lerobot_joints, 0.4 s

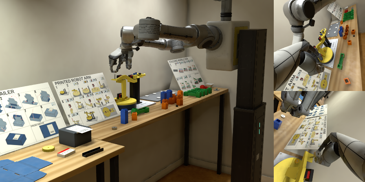R joints 79 3 -59 68 56 -62 -2, 695 249 281, 24 -8 -97, 27 96 -1, 11, tips 16 34 134, 16 72 135, 7 49 68, -11 46 60. L joints 49 93 -48 132 91 -47 6, 532 316 322, 0 0 -100, -67 74 0, 20, tips 16 -32 134, 25 -68 135, 7 -69 135, -11 -44 71. Torso joints 814. Base. Camera -759 2057 604, 57 -80 -20, -82 -58 0
{"right_j1.pos": 78.6, "right_j2.pos": 3.2, "right_j3.pos": -59.4, "right_j4.pos": 68.2, "right_j5.pos": 56.1, "right_j6.pos": -62.1, "right_j7.pos": -2.0, "right_grip.pos": 10, "right_thumb_x.pos": 15.8, "right_thumb_y.pos": 33.6, "right_thumb_z.pos": 133.9, "right_index_x.pos": 16.0, "right_index_y.pos": 72.1, "right_index_z.pos": 135.1, "right_middle_x.pos": 7.2, "right_middle_y.pos": 48.9, "right_middle_z.pos": 67.6, "right_ring_x.pos": -10.7, "right_ring_y.pos": 46.2, "right_ring_z.pos": 60.2, "left_j1.pos": 48.6, "left_j2.pos": 92.6, "left_j3.pos": -47.8, "left_j4.pos": 131.6, "left_j5.pos": 90.9, "left_j6.pos": -47.3, "left_j7.pos": 5.6, "left_grip.pos": 19, "left_thumb_x.pos": 15.6, "left_thumb_y.pos": -32.3, "left_thumb_z.pos": 134.1, "left_index_x.pos": 25.4, "left_index_y.pos": -68.2, "left_index_z.pos": 135.2, "left_middle_x.pos": 6.8, "left_middle_y.pos": -68.7, "left_middle_z.pos": 135.4, "left_ring_x.pos": -11.2, "left_ring_y.pos": -43.6, "left_ring_z.pos": 71.1, "t1.pos": 814.4, "forward.pos": 0.0, "left.pos": 0.0, "turn_left.pos": 0.0}

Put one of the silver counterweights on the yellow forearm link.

{"right_j1.pos": 77.6, "right_j2.pos": 3.1, "right_j3.pos": -59.8, "right_j4.pos": 68.2, "right_j5.pos": 55.2, "right_j6.pos": -61.2, "right_j7.pos": -2.0, "right_grip.pos": 0, "right_thumb_x.pos": 15.7, "right_thumb_y.pos": 39.3, "right_thumb_z.pos": 132.4, "right_index_x.pos": 17.4, "right_index_y.pos": 65.1, "right_index_z.pos": 134.1, "right_middle_x.pos": 7.2, "right_middle_y.pos": 48.5, "right_middle_z.pos": 67.9, "right_ring_x.pos": -10.6, "right_ring_y.pos": 45.9, "right_ring_z.pos": 60.5, "left_j1.pos": 48.5, "left_j2.pos": 92.6, "left_j3.pos": -47.8, "left_j4.pos": 131.5, "left_j5.pos": 91.0, "left_j6.pos": -47.2, "left_j7.pos": 5.5, "left_grip.pos": 19, "left_thumb_x.pos": 15.4, "left_thumb_y.pos": -31.6, "left_thumb_z.pos": 134.1, "left_index_x.pos": 25.4, "left_index_y.pos": -68.2, "left_index_z.pos": 135.2, "left_middle_x.pos": 6.8, "left_middle_y.pos": -68.8, "left_middle_z.pos": 135.4, "left_ring_x.pos": -11.1, "left_ring_y.pos": -43.5, "left_ring_z.pos": 70.6, "t1.pos": 814.4, "forward.pos": 0.1, "left.pos": 0.0, "turn_left.pos": 0.0}
